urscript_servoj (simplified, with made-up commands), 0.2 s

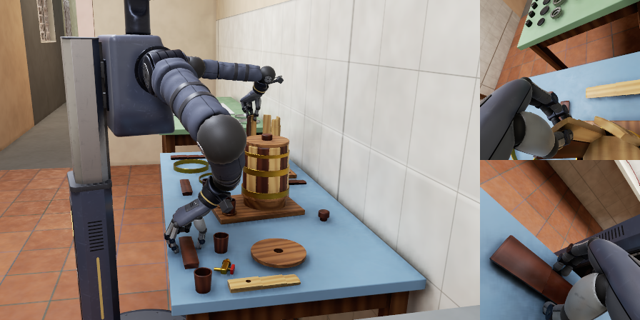R joints 6 75 -68 131 73 -67 -122, 102 -264 16, 3 15 -99, -98 21 0, 45, tips 15 17 124, 24 77 125, 7 77 126, -10 40 66, -21 39 59. L joints 84 35 -88 50 57 -103 119, 638 439 217, 1 -4 -100, 29 -96 4, 5, tips 16 -34 124, 24 -55 125, 7 -54 125, -10 -43 56, -22 -42 51. Torso joints 734. Base. Camera -213 -1278 559, 40 87 -27, 91 -41 2
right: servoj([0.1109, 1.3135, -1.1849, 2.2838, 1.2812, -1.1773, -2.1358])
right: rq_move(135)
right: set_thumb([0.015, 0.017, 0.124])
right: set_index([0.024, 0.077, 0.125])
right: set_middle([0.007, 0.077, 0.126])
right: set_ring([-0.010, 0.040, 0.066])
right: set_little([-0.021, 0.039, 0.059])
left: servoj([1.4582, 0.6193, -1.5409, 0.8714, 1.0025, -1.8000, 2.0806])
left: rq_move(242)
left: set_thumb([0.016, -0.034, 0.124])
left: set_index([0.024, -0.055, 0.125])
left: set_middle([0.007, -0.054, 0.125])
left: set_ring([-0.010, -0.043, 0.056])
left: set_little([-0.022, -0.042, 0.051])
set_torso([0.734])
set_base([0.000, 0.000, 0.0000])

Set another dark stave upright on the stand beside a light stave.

right: rq_move(159)
right: set_thumb([0.015, 0.022, 0.124])
right: set_index([0.024, 0.073, 0.125])
right: set_middle([0.007, 0.071, 0.126])
right: set_ring([-0.010, 0.040, 0.065])
right: set_little([-0.021, 0.039, 0.060])
left: servoj([1.4578, 0.6231, -1.5406, 0.8772, 1.0027, -1.8012, 2.0824])
left: rq_move(255)
left: set_thumb([0.015, -0.040, 0.123])
left: set_index([0.024, -0.052, 0.125])
left: set_middle([0.007, -0.050, 0.123])
left: set_ring([-0.011, -0.042, 0.056])
set_base([0.000, 0.000, -0.0005])
